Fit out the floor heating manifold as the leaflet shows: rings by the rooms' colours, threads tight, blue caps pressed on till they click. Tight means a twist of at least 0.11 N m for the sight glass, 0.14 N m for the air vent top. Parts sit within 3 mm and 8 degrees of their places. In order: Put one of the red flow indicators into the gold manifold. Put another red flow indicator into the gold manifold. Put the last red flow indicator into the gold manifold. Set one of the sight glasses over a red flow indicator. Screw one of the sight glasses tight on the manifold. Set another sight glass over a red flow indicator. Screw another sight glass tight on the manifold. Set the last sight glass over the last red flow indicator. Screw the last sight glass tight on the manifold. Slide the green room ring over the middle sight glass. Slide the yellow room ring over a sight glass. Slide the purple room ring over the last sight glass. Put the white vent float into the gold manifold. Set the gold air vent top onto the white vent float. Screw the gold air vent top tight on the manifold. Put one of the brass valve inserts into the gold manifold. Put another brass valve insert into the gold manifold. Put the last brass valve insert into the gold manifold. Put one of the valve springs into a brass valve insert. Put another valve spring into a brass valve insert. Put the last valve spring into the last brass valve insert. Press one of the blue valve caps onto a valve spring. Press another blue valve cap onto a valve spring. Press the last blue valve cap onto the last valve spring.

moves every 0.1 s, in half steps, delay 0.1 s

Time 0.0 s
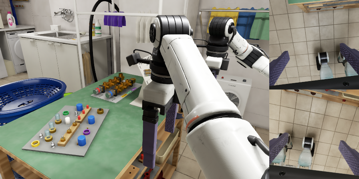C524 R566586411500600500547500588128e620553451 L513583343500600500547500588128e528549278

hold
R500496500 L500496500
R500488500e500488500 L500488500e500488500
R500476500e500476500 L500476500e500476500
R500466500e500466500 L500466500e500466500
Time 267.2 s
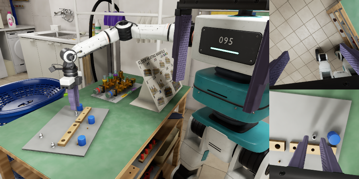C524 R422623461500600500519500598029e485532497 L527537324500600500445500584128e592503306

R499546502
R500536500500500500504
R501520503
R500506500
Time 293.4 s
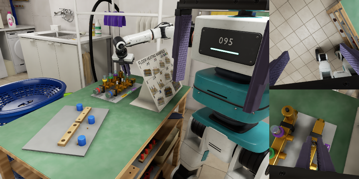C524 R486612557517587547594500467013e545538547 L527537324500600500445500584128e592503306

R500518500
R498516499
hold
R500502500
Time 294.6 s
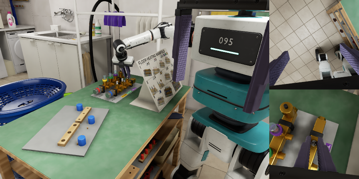C524 R486615557516587547595500467027e544538547 L527537324500600500445500584128e592503306

hold
hold
R501486498
R500464496500498500500e508504501
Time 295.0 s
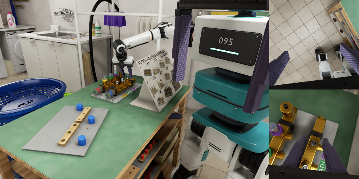C524 R486615557516587547595500467042e544538547 L527537324500600500445500584128e592503306

R491456473497490501500e506508500
R479468436493476502500
R472482410491468501500
R469492403491466501500
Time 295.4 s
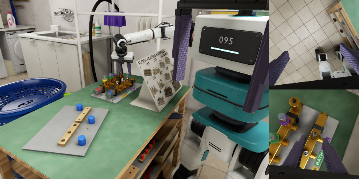C524 R483607547509589546598500480042e545538547 L527537324500600500445500584128e592503305

R467498400491464501500e464500493
R469502401490464498500e456506487
R469504401490464498500
R470506399488464498500
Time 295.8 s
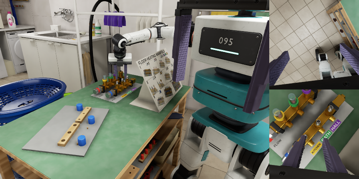C524 R476607525497591541600500507042e537538545 L527537324500600500445500584128e592503306

R472508399488464498500
R472508399488464498500
R472508399489464496500
R470510399491464496500
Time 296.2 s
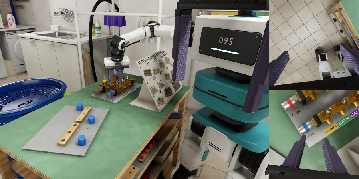C524 R469608502489594531594499534042e524536541 L527537324500600500445500584128e592503306

R470510399491464496500
R474510398489464496500
R474510398489464494500
R474510400491464495500
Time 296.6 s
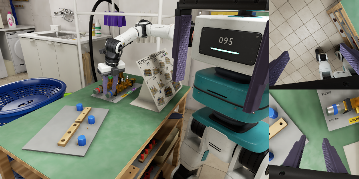C524 R463611480485597521581499559042e510534532 L527537324500600500445500584128e592503306

R474510400491464495500
R474510398492464493500e449490438
R474512398492464493500e449486431
R474512400492464493500e453492431
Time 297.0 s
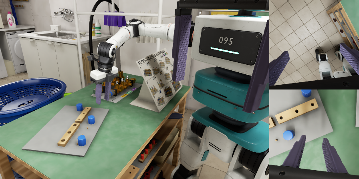C524 R457613457486598512561499579042e497532519 L527537324500600500445500584128e592503306

R476512401493464491500
R476512401495464492500
R476514401495462492500
R476516401495462492500
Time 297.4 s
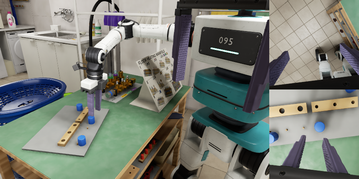C524 R451616435491600505537499593042e487531502 L527537324500600500445500584128e592503306

R477518403497464492500
R477518402497464492500
R480520413498468493500
R484522434498476495500
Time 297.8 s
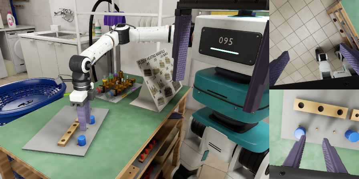C524 R446620414498600501510499600042e481534481 L527537324500600500445500584128e592503306

R490516460499486497500
R495508485500494500500
hold
hold
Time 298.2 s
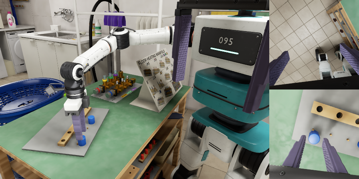C524 R444623406501600501500499600042e480538469 L527537324500600500445500584128e592503306

hold
hold
R498516499
R496534499
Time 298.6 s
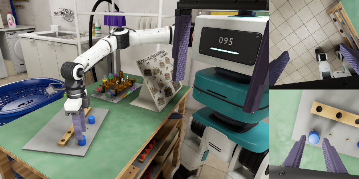C524 R444623406500600500500500600042e480538469 L527537324500600500445500584128e592503306

R498538499
R498528499
R500516500
hold
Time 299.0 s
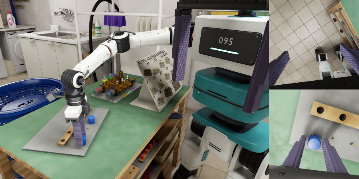C524 R443630406500600500500500600042e481541467 L527537324500600500445500584128e592503306

hold
R499500502
hold
hold
R500500500500500500484
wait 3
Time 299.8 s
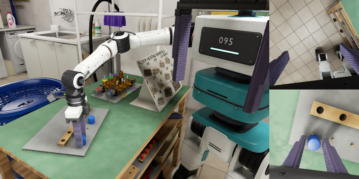C524 R443631406500600500500500600042e481541468 L527537324500600500445500584128e592503306

hold
hold
R500488500
R500466500500500500494
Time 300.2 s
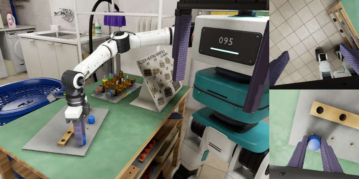C524 R443631406500600500500500600031e481541468 L527537324500600500445500584128e592503306

R503448514500502500500
R509444540500506500500
R513452567498510499500e501464577
R518468588499512497500
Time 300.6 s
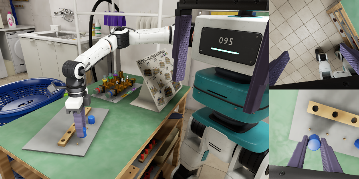C524 R444621410499600500502500600031e480536474 L527537324500600500445500584128e592503306

R521480598501512498500
R522484600501512498500
R522484600501514498500
R520486600503514499500
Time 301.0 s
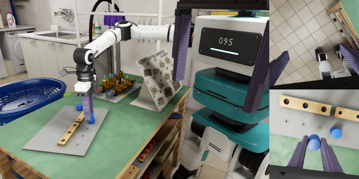C524 R449615431499600499511501599031e484532496 L527537324500600500445500584128e592503306

R520488600503514499500
R522488600501514498500
R522486600501514498500
R520488600501514498500
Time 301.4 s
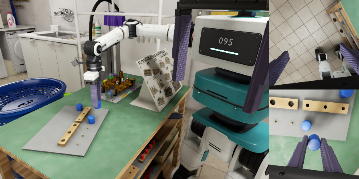C524 R453612453500600500522501597031e494532515 L527537324500600500445500584128e592503306

R520490600501514498500
R520490600501512498500
R521490602503512499500
R522490600502514501500
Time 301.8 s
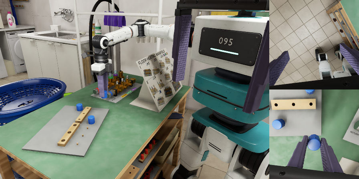C524 R458609475500600499532501595031e509534531 L527537324500600500445500584128e592503306

R520490600500514500500
R520492600501514498500
R520494600503514499500e564516529
R520492600502514501500
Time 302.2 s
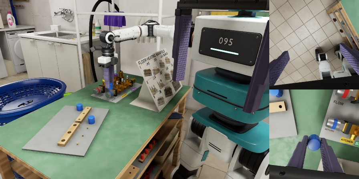C524 R463607497500600499542501591031e525535541 L527537324500600500445500584128e592503306

R520494600500514500500
R522498600501512498500
R519504586503512499500
R514510565502510501500
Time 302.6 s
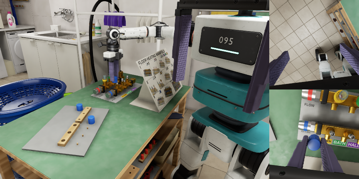C524 R468606520500600499551501586031e538538546 L527537324500600500445500584128e592503305

R508508541
hold
hold
hold
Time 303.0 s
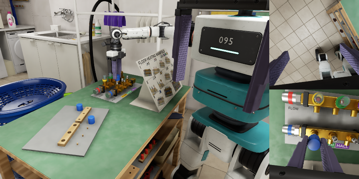C524 R470608529500600500555500584031e543538547 L527537324500600500445500584128e592503305

hold
R497512501500502500490e498508499
R497526503
R497530501500500500500
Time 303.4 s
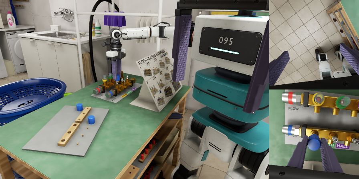C524 R470609529500600500555500583031e543539547 L527537324500600500445500584128e592503306

R500528500
R502526501
R500522500
R500518500
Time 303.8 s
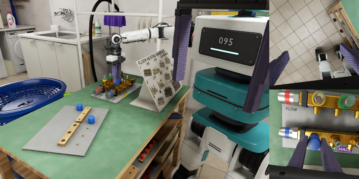C524 R470615530500600500555500583031e542539547 L527537324500600500445500584128e592503306

R500514500
R500518500
R500522500
hold
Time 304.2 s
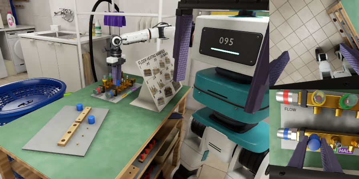C524 R470617530500600500555500583031e542539547 L528537324500600500445500584128e592503306

hold
hold
R500508500
R500500500
R500498500
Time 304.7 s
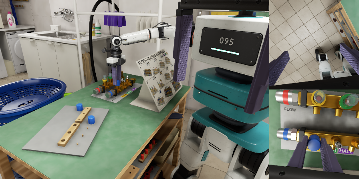C524 R470617530500600500556500583031e542539547 L528538324500600500445500584128e592503306

hold
hold
R500498500500500500515
R500498500500500500511
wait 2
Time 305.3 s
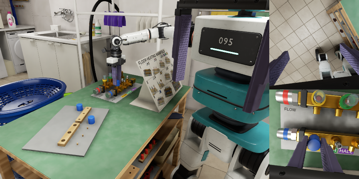C524 R470617530500600500556500583031e542538547 L527537324500600500445500584128e592503306

hold
hold
R500496500e498506499
R500476500e500504500
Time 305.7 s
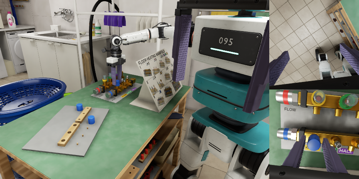C524 R470617530500600500556500583042e542538547 L527537324500600500445500584128e592503306

R496456494500498500500e498502499
R474460467500494500500e469498492
R449474438500490500500e432490483
R435490424501488498500e416488473
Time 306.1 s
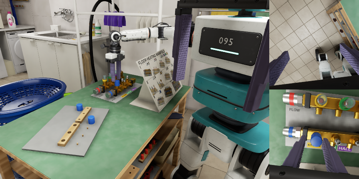C524 R467610527500600500554500584042e540539546 L527537324500600500445500584128e592503306

R432502419501488498500e412486467
R430506420499488502500
R432512421500488500500
R432512419500488500500
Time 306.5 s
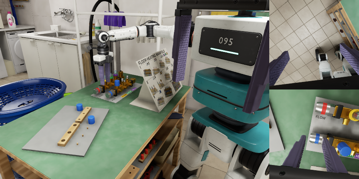C524 R452609510500600500546500589042e521536539 L527538324500600500445500584128e592503306

R432514419499488502500
R432518421499488502500
R434520421499488502500e430492426
R435528424499488502500e435496422
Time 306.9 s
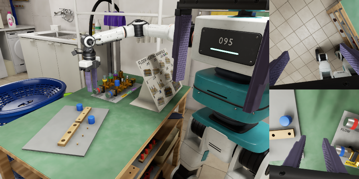C524 R437613492501600500537499593042e502533525 L527537324500600500445500584128e592503306

R439534430499488502500e442504420
R456538447499492502500
R473538469499496502500
R487524489499498502500
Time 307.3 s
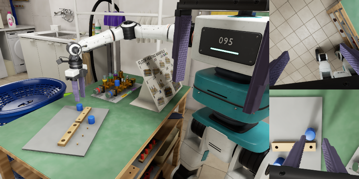C524 R424620477501600500530500596042e490534508 L527538324500600500445500584128e592503306

hold
R498500499
hold
R500502500
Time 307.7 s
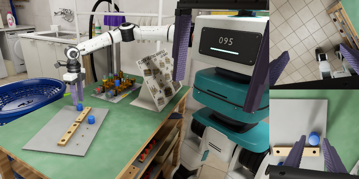C524 R423623475500600500529500596042e488535505 L527537324500600500445500584128e592503306

R503516499
R504532500
R503536499
R500530500
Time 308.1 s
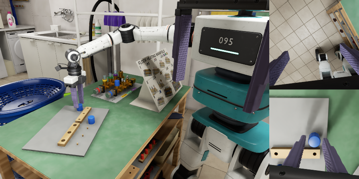C524 R423628475500600500529500596042e488537505 L527537324500600500445500584128e592503306

R500516500
R500504500
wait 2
R500500500500500500484
hold
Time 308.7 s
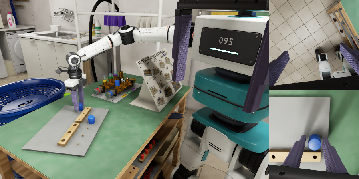C524 R423631475500600500529500596042e488538504 L527537324500600500445500584128e592503306

hold
hold
hold
hold
R500488500
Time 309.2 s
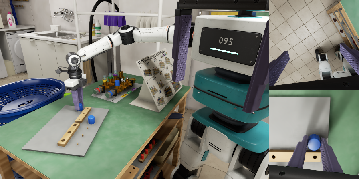C524 R423631475500600500529500596031e488538504 L527537324500600500445500584128e592503306

R500468500
R508448512500502500500
R523438530500504500500
R537444548500508500500
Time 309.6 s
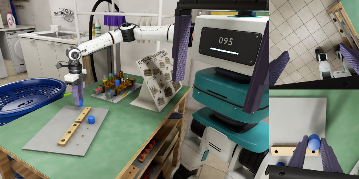C524 R424622477500600500530500596031e489536507 L527537324500600500445500584128e592503306

R551458564501512498500
R558470573501514498500
R561474577501514498500
R561476577499514497500
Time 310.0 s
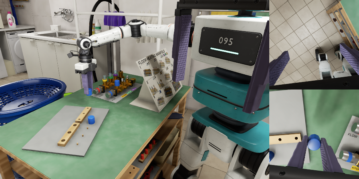C524 R436613491500600500538500592031e500533523 L527537324500600500445500584128e592503306

R561476577499514497500
R561478577501514498500
R561480577501514498500e577516546
R561482577501514498500e577524540
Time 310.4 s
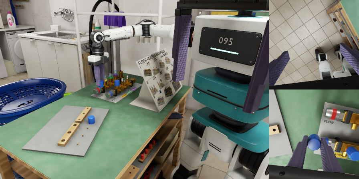C524 R450608508500600500548500588031e516534536 L527537324500600500445500584128e592503306

R562484579501514498500e576518535
R562486579501514498500e577516529
R562488579501514498500
R559492576500514500500
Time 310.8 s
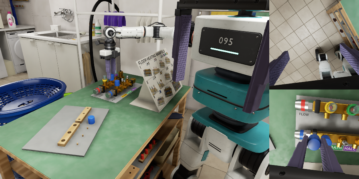C524 R464604525500600500557500582031e534539544 L527537324500600500445500584128e592503306

R561500577501516498500
R552510565501512498500e557508509
R536522546500508500500e539510504
R519522524e521506501
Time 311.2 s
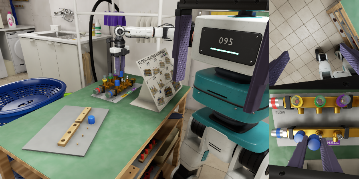C524 R476605540500600499565500576031e549541547 L527537324500600500445500584128e592503306

R507510509503502499500e506504500
Re500502500
R498500499500500500500
hold
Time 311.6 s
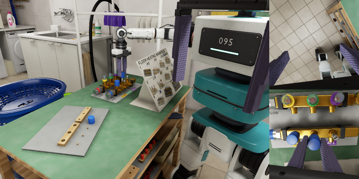C524 R478608542501600500566499575031e552542548 L527537324500600500445500584128e592503306

R500500500
R500506500500500500490
R500518500
R500528500
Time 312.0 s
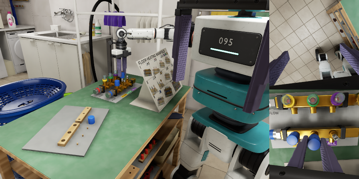C524 R477609542500600500566500575031e552542548 L527537324500600500445500584128e592503306

R500530500
R502528501
R500524500
R500520500
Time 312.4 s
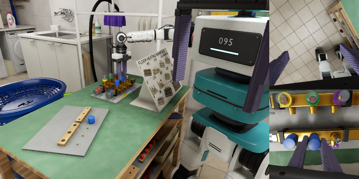C524 R478615542501600500566500575031e552542548 L527537324500600500445500584128e592503306

R500514500
R500514500
R500520500e503510499
R500520500
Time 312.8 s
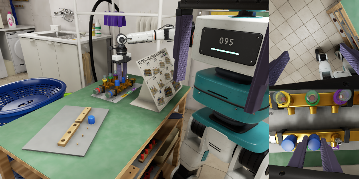C524 R478617543500600500566500575031e552542548 L528537324500600500445500584128e592503306

hold
R500520500
hold
hold
R498512499
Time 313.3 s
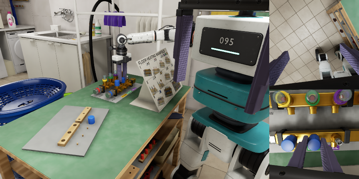C524 R478617543500600500566500575031e552543547 L528538324500600500445500584128e592503306

R498508499
R498502499
R498498499
R498496499
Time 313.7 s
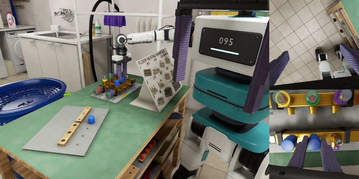C524 R478617543500600500566500575031e552543547 L527537324500600500445500584128e592503306

hold
hold
R498496499500500500514
R498496499500500500511
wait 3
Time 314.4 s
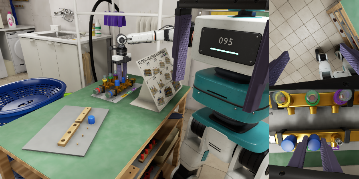C524 R477617543500600500566500575036e552543548 L527537324500600500445500584128e592503306

hold
R502490501
R502468501
R496454481500496500500
